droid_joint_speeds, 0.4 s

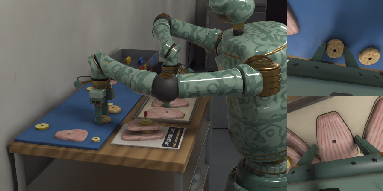R joints 126 37 -105 135 -110 92 -93, 387 -123 17, -1 0 -100, 32 95 0, 109. L joints 104 9 -77 58 122 -121 71, 657 69 26, 0 0 -100, -32 -95 0, 50. Torso joints 158. Base. Camera 572 1511 601, -4 -95 -32, -100 5 -1

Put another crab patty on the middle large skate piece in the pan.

[0.25, 0.19, 0.17, -0.12, 0.27, 0.26, 0.02, 0.04, 0.10, 0.01, -0.02, 0.08, 0.16, -0.10, 0.14, 0.56, 0.000, 0.000, 0.000, 0.000]
